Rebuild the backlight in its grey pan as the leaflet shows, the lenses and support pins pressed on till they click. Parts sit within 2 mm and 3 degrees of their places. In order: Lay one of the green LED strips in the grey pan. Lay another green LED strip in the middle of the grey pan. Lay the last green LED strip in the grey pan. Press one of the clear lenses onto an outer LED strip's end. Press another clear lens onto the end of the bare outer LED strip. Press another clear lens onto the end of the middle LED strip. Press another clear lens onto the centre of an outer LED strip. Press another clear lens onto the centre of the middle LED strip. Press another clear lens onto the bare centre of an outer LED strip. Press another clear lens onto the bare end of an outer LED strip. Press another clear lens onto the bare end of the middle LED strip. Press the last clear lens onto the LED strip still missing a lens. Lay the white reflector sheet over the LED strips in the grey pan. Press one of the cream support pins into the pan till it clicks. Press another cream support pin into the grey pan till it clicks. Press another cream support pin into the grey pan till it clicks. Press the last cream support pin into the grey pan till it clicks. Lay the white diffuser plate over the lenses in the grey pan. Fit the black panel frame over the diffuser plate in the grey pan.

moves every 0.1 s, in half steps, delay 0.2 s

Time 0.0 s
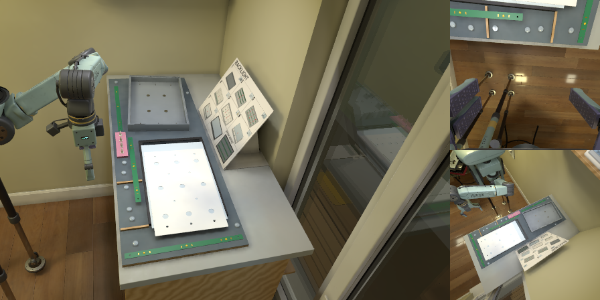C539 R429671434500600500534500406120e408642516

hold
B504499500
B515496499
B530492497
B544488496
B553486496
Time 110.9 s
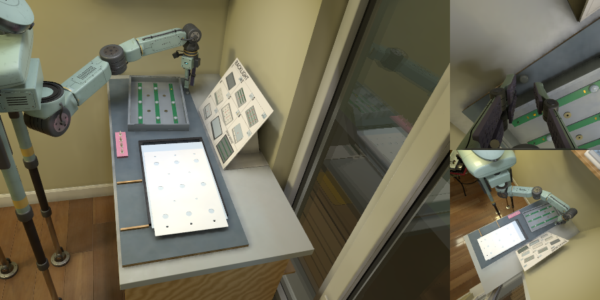C539 R484710632500600500468500405026e410667583

R500546500500496500500
R500544500
R500532500
R498514499
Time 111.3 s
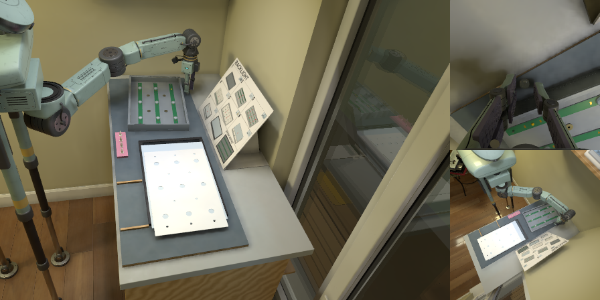C539 R484717632500600500475500403026e409670584

hold
R500500500
R500500500500500500481
hold
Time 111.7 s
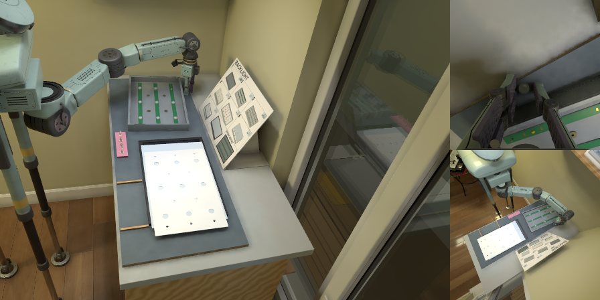C539 R484720632500600500475500403026e407672585

R500500500
hold
hold
hold
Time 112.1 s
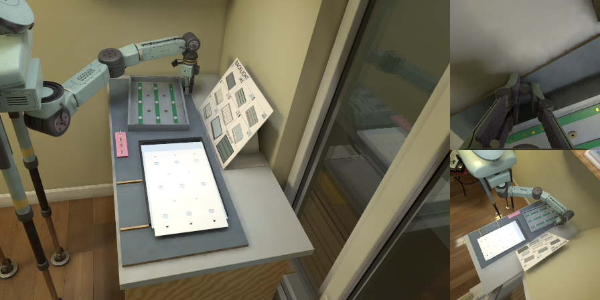C539 R484720632500600500475500403014e407672585

hold
hold
R500498500500502500500
R500490500500516500500
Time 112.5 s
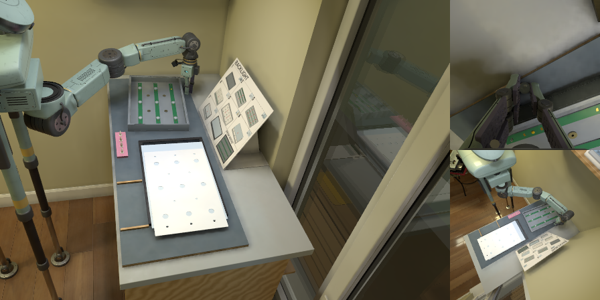C539 R484720632500600500475500403014e407672585

R500478500500530500500e505486495
R500466500500536500500e508478492
R498458501502538501500
R494458500502538501500
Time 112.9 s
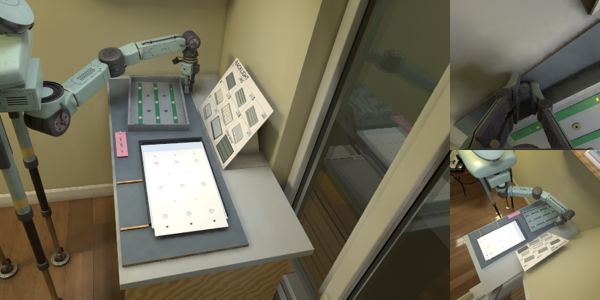C539 R484717632500600500461500408014e408671585

R490460499500538500500
R483462501499538502500
R475468501499538502500
R466482503500538500500
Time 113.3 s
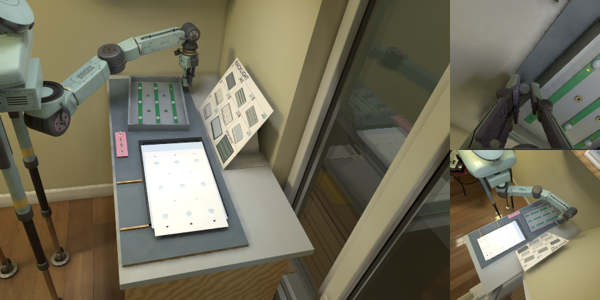C539 R482708632500600500437500423014e408667584

R460494503500536500500e449492517
R458504503498538499500e448496516
R458510503498538499500
R458514503498536499500
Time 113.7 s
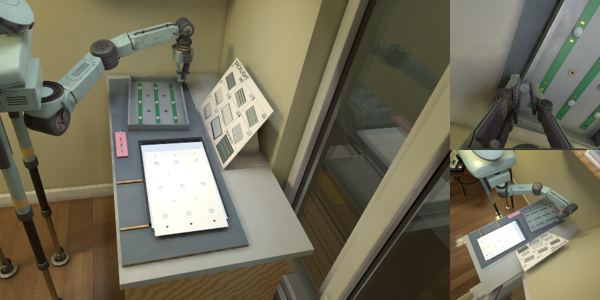C539 R475705632500600501418500443014e401664586

R462516502499536502500
R468520501499538502500
R477522502500536500500
R487514503500522500500
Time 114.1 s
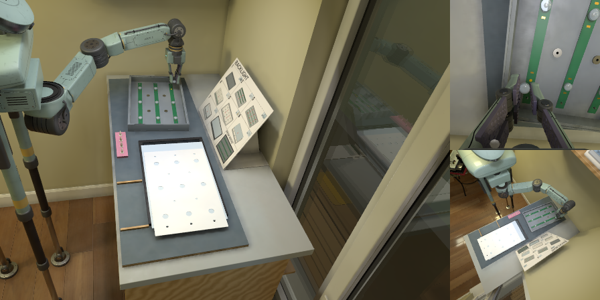C539 R466708633500600501405500469014e390666589

hold
R500500500
hold
hold
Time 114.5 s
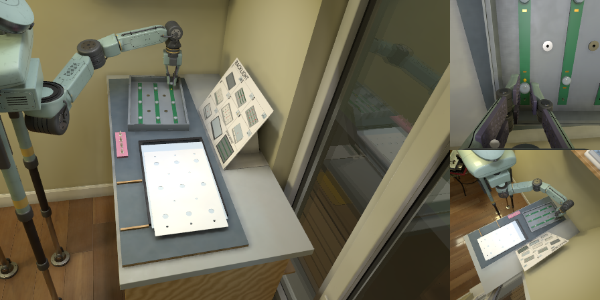C539 R464710633500600500402500482014e386668591

hold
R500524500e495506503
R499548502e490516506
R499548502
R500536500
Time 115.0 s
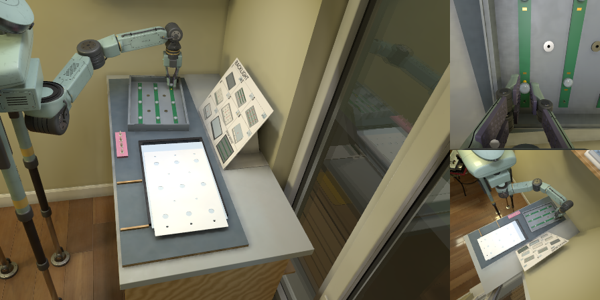C539 R464713633500600500402500482014e386668591

R501524498
R501526498
R501512498
R500498500
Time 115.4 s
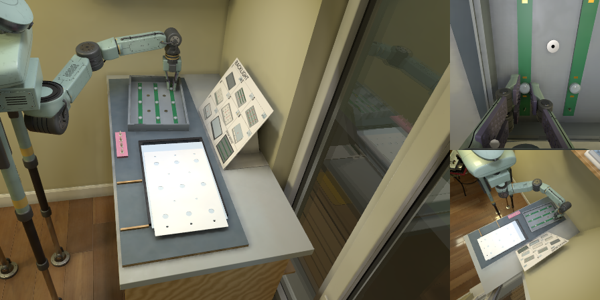C539 R464718633501600501402501481014e384671592

R501494498498500501500
hold
hold
hold
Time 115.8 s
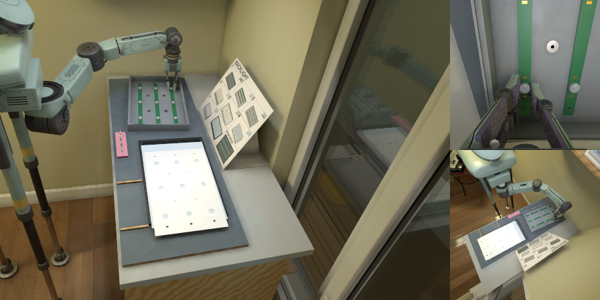C539 R464717633500600500402500481013e385671592

R500502500
R500504500500500500510
R500504500500500500508
hold
hold
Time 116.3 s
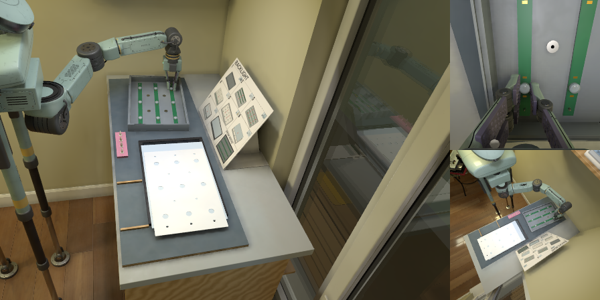C539 R464718633500600500402500482015e385671592

R501494496500500500528
R504462480500494500500e499478496
R510432459500488500500e499458489
R516438428500488500500e494464492
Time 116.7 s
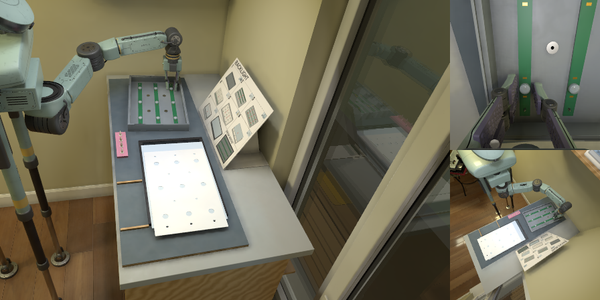C539 R464717632500600500402500481026e385671592

R521466404500488500500e489476495
R524490393498486499500e490486497
R524500393498486499500e499488498
R525502389498486501500
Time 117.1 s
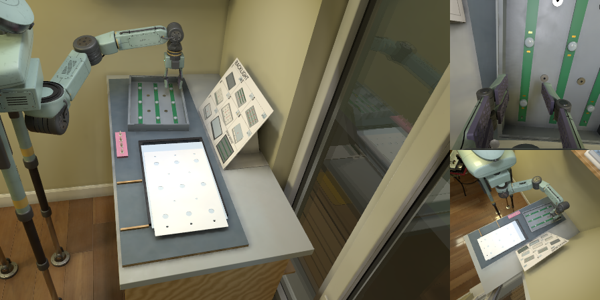C539 R468706616500600501404501472050e383664590

R523504390498486501500
R524506393498486499500e516494496
R525506391498486499500e523486492
R525504391498486499500e530486490
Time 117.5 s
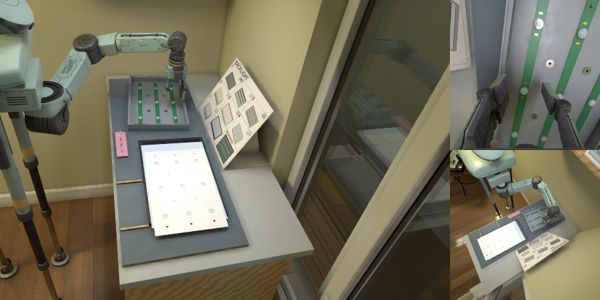C539 R473707592500600500408500462050e384662590

R525504389498486499500e534486489
R524504393498488499500e539484486
R525504391498488499500
R524504393500486500500
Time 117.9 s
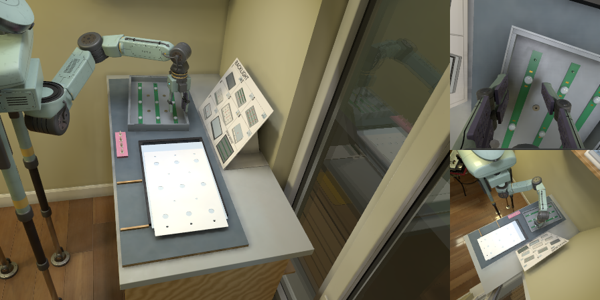C539 R478707569500600500412500452050e389659588

R525504391498486499500e555484476
R524504393498486499500e555486474
R525502391498486499500e569512476
R525504391500486500500e574518473
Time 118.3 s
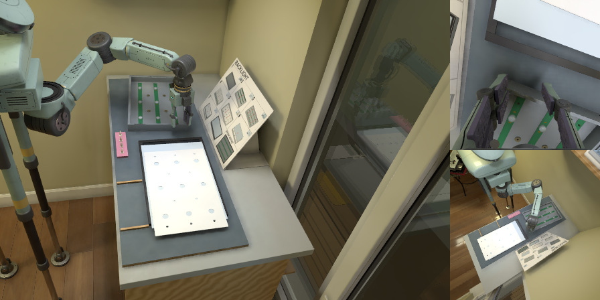C539 R483708545500600500417500444050e400656583

R526506393500486500500e568502465
R525504389498488499500e567488455
R524502393498488499500e566492452
R524504394500486500500e574518452
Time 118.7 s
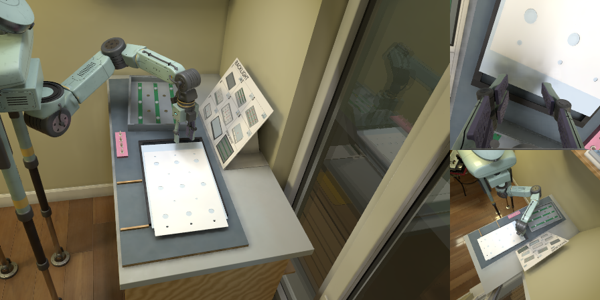C539 R489709521500600501424500435050e415657577

R524504393500486500500
R525504391498486499500
R522504392498486499500
R522504392499488498500e556492427
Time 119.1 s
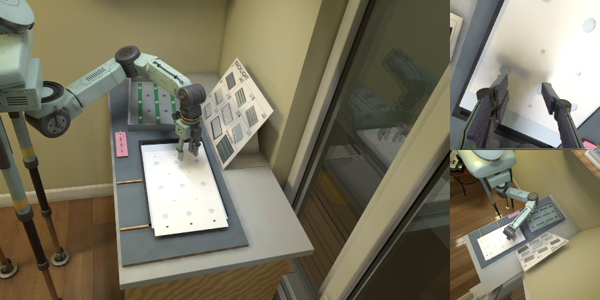C539 R494710498499600501431500428050e431658565

R524504394501488498500e551490421
R522502408500486500500e544496427
R516504430498488499500e530500446
R508502463499492498500
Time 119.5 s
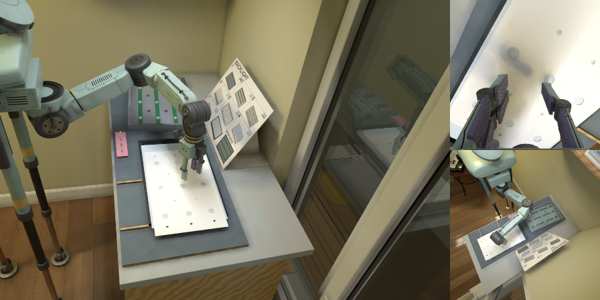C539 R499711475500600501438500421050e444657549

hold
hold
hold
R500522500
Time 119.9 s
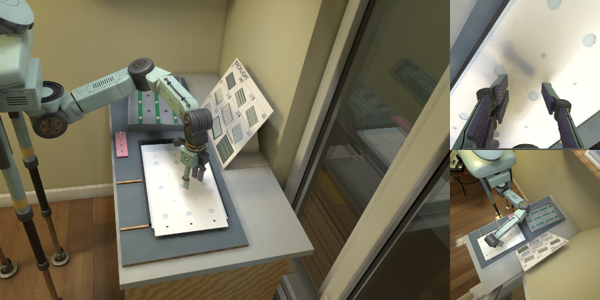C539 R501711468500600500442500418050e448657541

R498542499
R488534497
R474512490
R454504481e492490506
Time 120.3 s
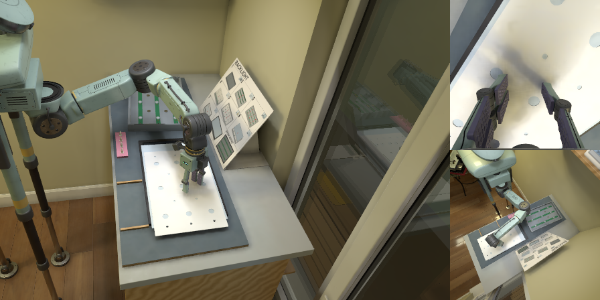C539 R500717468500600500442500418050e449659542

R437504474499498502500
R429504472e499512510
R429504474e504520509
R428504475
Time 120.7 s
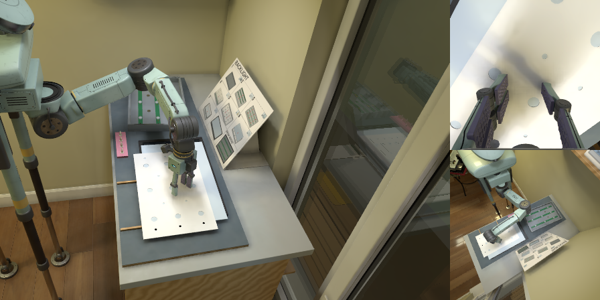C539 R490716464500600500443500418050e447658543

R427504477
R435504480
R447500483499498502490
R468480489499498502490e495482496
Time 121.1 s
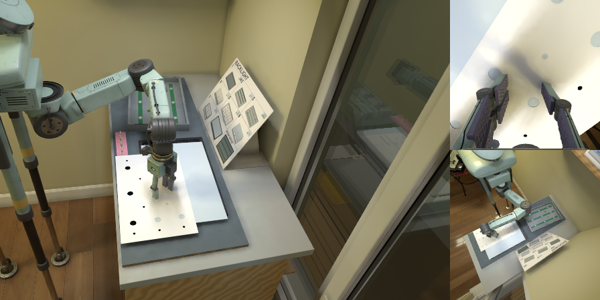C539 R475717459500600500443500418050e447659545

R488458497500500500490e490474497
R498464499500500500477
hold
hold
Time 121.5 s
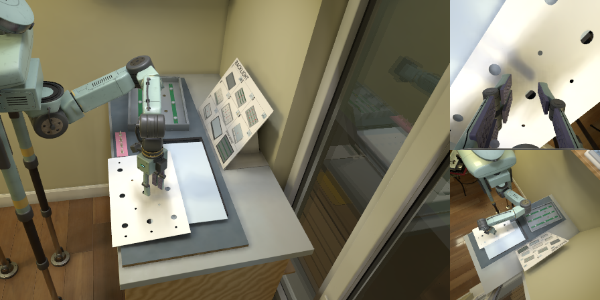C539 R469711457501600500444500417038e446656544

hold
hold
B496503499
B489510496
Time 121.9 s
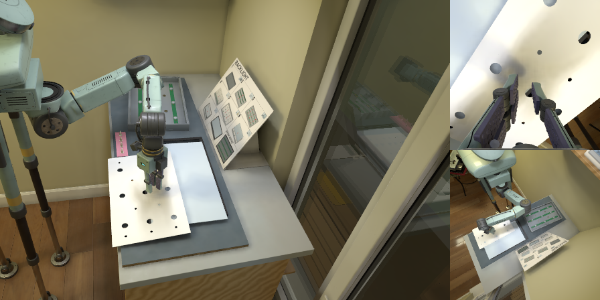C539 R469711457500600500444500417020e446655544

B480518494
B472525491
B466530489
B461535488
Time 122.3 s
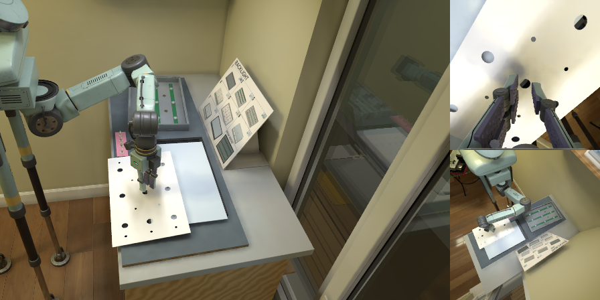C539 R462711458500600500443500418020e441655545

B458538487
B456540486
B455541485
B456540486
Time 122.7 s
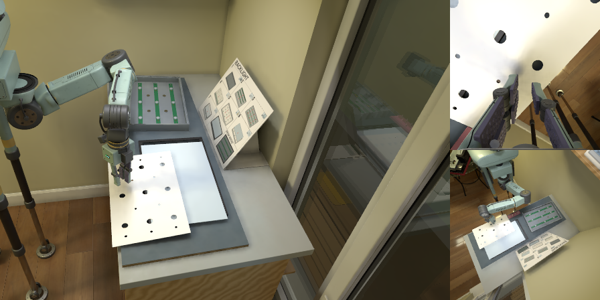C539 R439711462500600500440500420020e423655549

B458537487
B463533488
B469528490
B475523492
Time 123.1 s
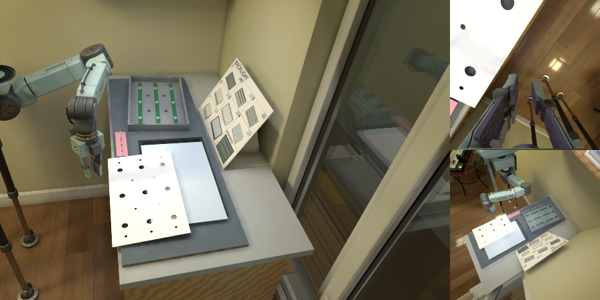C539 R415710467500600500437500423020e403655555

B483515495
B491508497
hold
hold
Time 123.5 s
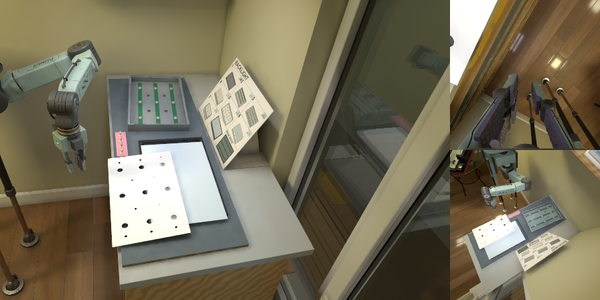C539 R403710470500600500435500424020e390655559

hold
hold
hold
R530474477487500494500
R563450451473500490500
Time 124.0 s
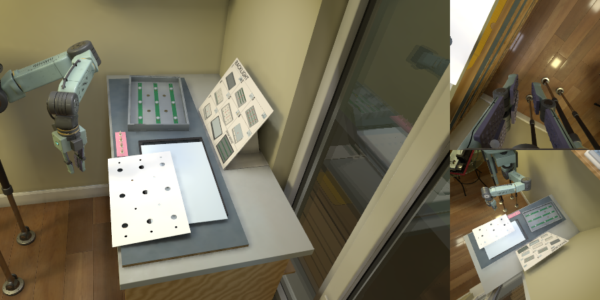C539 R403711470500600500435500424020e390655560

R574440443468500487500
R574440441466498484500e505508497
R575438439464498484500e505506495
R572438441464500484500e507510493
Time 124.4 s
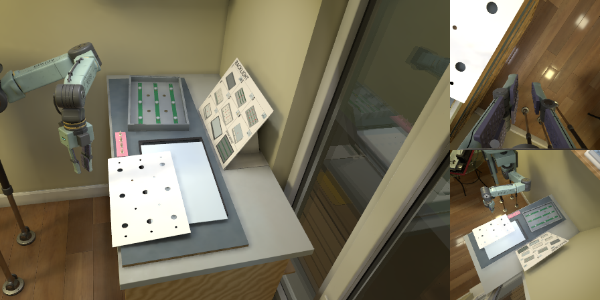C539 R413702462506599485435493425020e391657559

R572438441462502482500e510516491
R570440443464500482500e510520491
R566442442464500482500e510520487
R566442444465500480500
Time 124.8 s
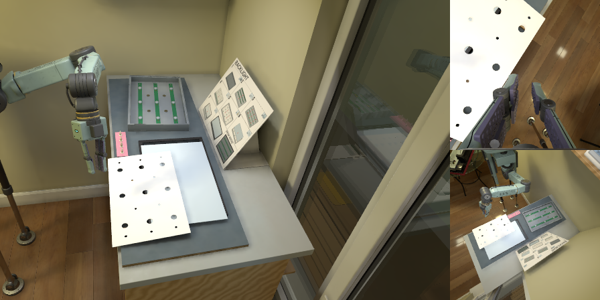C539 R429689450517590460433481428020e392659557

R564444446465500480500
R562442445465502480500
R559444449465502480500e513526484
R559446449465500480500e511524484
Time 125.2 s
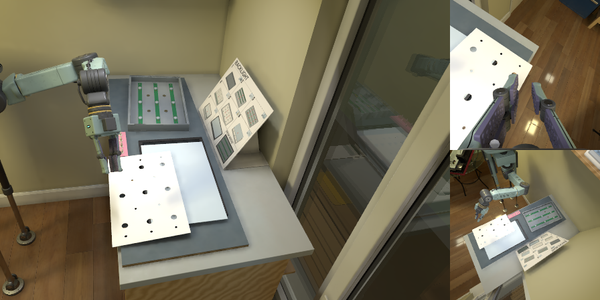C539 R443676438528574439430472434020e395664553

R557446449465500480500
R555448450465500478500
R552450452465500476500
R550450453467500476500
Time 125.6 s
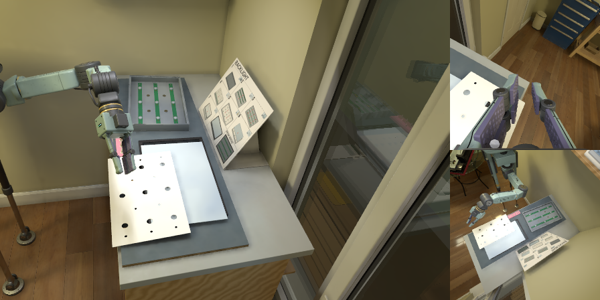C539 R456665427536553423425467442020e398669548

R548452457467500476500e512530465
R545456459467500476500e509530467
R543458460468498474500
R541458460470496473500
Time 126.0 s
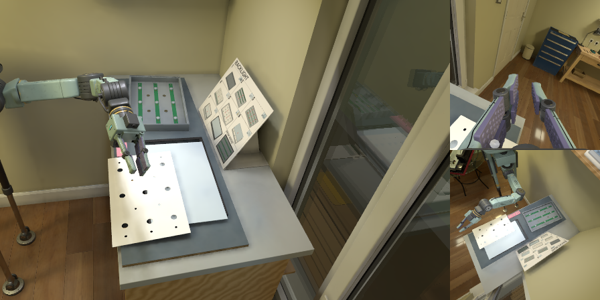C539 R467654417542527413419467451020e400676541

R539462462472496473500
R536464465472494471500
R535468469473492469500
R533470473477490470500
